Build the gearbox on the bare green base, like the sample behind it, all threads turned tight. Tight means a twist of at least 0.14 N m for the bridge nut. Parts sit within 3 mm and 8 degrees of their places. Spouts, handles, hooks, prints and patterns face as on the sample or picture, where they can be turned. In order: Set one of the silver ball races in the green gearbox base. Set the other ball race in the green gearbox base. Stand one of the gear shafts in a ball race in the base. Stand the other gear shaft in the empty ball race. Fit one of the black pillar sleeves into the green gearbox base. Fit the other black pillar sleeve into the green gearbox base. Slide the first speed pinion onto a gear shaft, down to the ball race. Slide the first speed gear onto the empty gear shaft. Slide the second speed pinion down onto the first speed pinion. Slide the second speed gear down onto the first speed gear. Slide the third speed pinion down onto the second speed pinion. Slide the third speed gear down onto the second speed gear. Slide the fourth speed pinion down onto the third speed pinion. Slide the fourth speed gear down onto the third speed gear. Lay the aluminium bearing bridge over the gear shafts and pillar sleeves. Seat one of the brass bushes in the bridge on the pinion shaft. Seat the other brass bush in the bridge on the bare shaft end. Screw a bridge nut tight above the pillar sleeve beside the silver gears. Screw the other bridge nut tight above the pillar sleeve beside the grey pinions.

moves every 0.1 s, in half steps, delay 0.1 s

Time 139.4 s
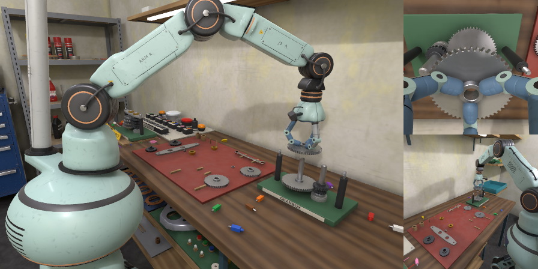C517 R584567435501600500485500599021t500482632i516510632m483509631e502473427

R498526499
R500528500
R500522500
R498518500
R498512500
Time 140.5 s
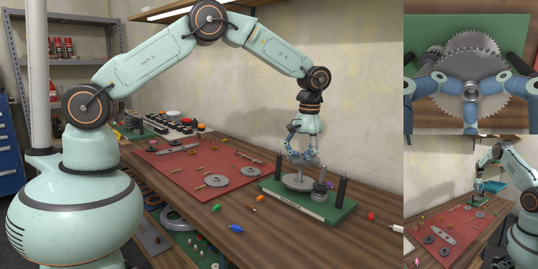C517 R583576435501600500485500599021t500482632i516510632m483509631e504476427

R498528500
R500544500
R500552498
R498552499
R498544500i468484464m529482467
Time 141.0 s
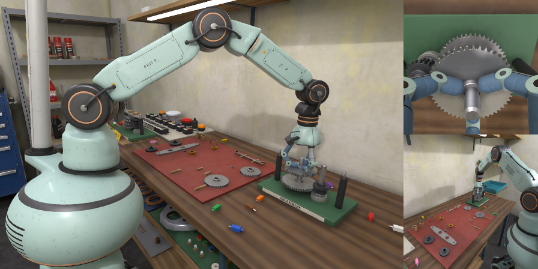C517 R583588435500600500485500599021t500483632i519507632m487512631e507482428

R498532500500500500500
R498520500m527480468
R498508500
R498502500i467486465
hold
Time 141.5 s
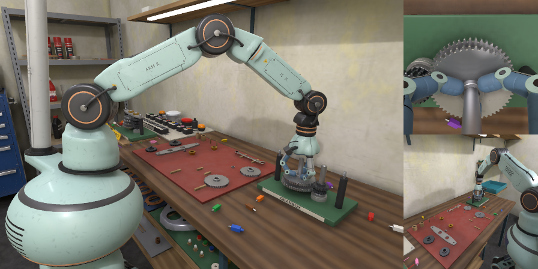C517 R583593435500600500485500599021t500483631i519507632m486512631e508484428

hold
R500504500t500513490i479491485m517488486
R500502500t500499500i499499500m501500500
R500500500t500498500i501501500m499501500
Rt500496500i504502500m497502500
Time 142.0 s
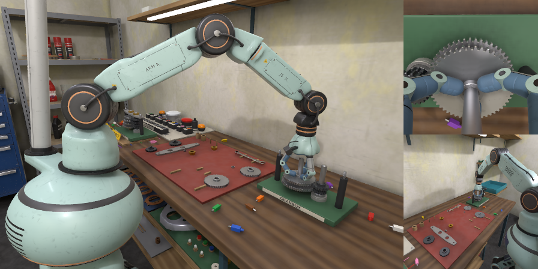C517 R583593435500600500485500599024t500481632i520507632m485513632e509484428

R500498500t500496500i504502500m496502500
R500496500i503502500
R500482500t500497500i500501500m498500500
R500466500i499502500m498499500
R498446500t500499500m498498500
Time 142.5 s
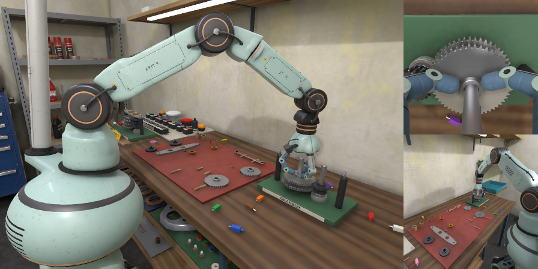C517 R583588435500600500485500599031t500476632i522510632m481514632e507482428

R498430500t500500501i499502501
R493416504m498499501
R480412511
R452438530
R425468548
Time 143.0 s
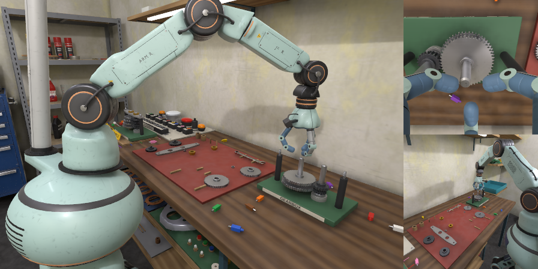C517 R575569440501600500485500599032t500476632i521511633m479512633e498469429

R413488558
R411496560
R411502558
R411506558
R411510558
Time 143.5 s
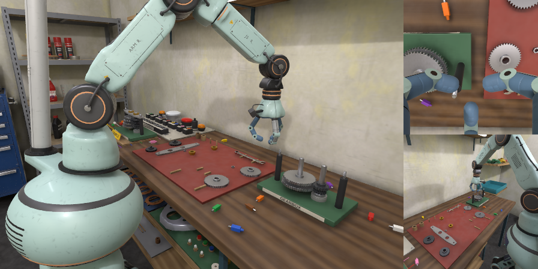C517 R553568454501600500485500599032t500476632i521511633m479512633e482456435

R413514558
R413518558
R412520556
R412522556
R413522558
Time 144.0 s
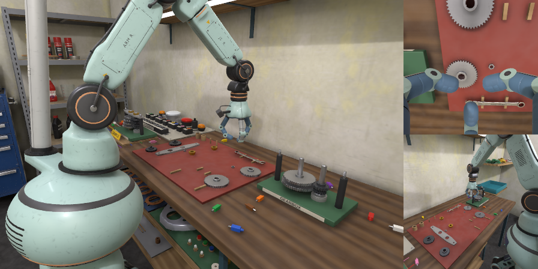C517 R526574471501600499485501599032t500476632i521511633m479512633e471451441

R413522558
R415522557
R413522558
R412520556
R412520556
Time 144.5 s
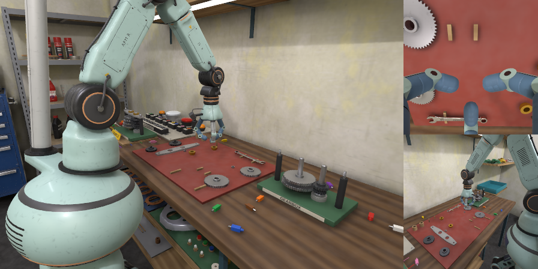C517 R505579485501600499485501599032t500476632i521511633m479512633e462449447

R413522558
R415522557
R413522558
R413520558
R413520558
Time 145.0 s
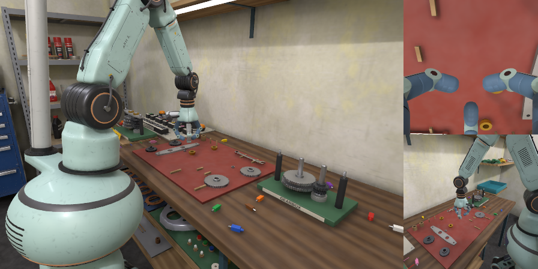C517 R478585502501600499485501599032t500476632i521511633m479512633e455451456

R415522557
R413522558
R413520558
R413522558
R415522557
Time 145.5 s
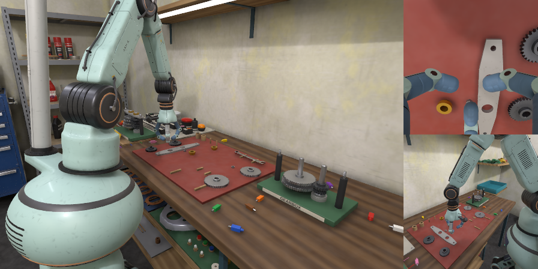C517 R456591516501600499485501599032t500476632i521511633m479512633e447456468

R416520555
R427522548
R441524539
R461526526
R478524513
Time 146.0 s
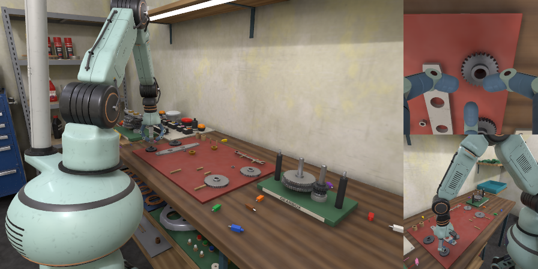C517 R438598528501600499485501599032t500476632i521511633m479512633e439463478

R491514506
hold
R500500500500498502500
hold
hold
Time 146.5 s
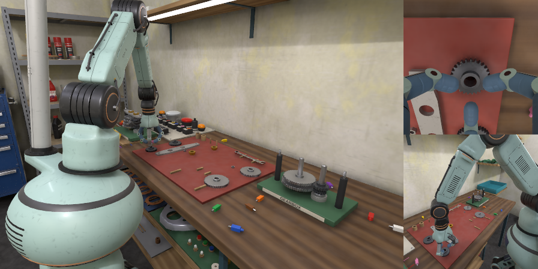C517 R437599529500600500485500599032t500476632i521511633m479512633e438464479

R502512500
R501526498502502500500
R502530500
R500526500
R500516500
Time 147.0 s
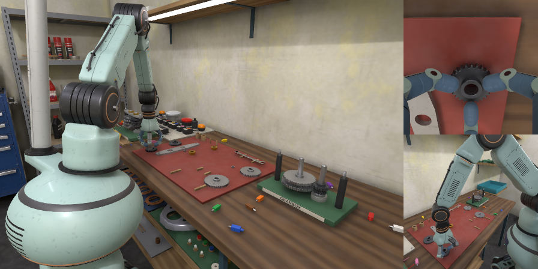C517 R437605528500600500486500599032t500476632i521511633m479512633e439467482

hold
Ri500501500
hold
Rt500506500i494498500m505497500
Rt500504499i496498498m504497498
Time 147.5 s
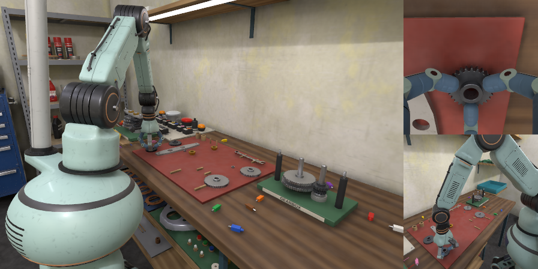C517 R437605528500600500485500599030t500477633i520512633m480512633e439468482

Rt500511494i484491490m516491490
Rt500520486i474485476m526485476
Rt500522483i473484473m528484472
Ri472485473m527484473
Rt500522483i471485472m526483473
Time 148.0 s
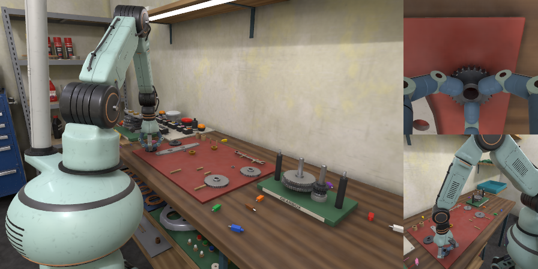C517 R437606528500600500485500599021t500482631i517509631m485510631e439468483

Rt500522482i470485471m527482472
Ri470484470m527482470
R500498500t500523481i469484469m528481469
R500484500t500523480i469484468m528481468
R501466498t500524479i468484466m528481467
R516452488
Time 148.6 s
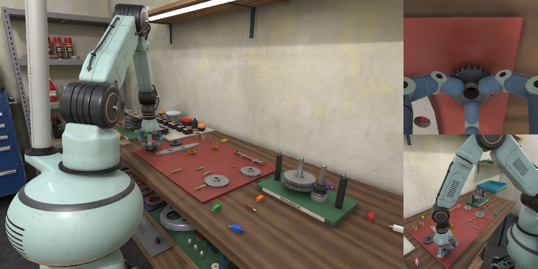C517 R438601528500600501485500599020t500482632i517509631m485510631e439466480

R535446475
R558454460
R576466447
R583474441
R585476441
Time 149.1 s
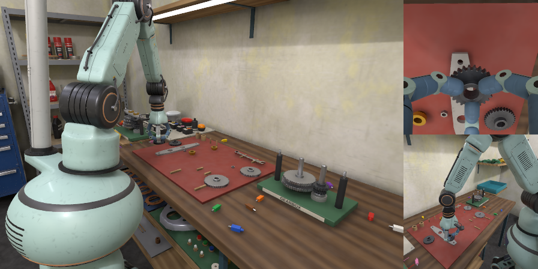C517 R454591517500600501485499599020t500482632i517509631m485510631e446456468

R587476441
R587476441
R587476441
R587476441
R587476441498500499500
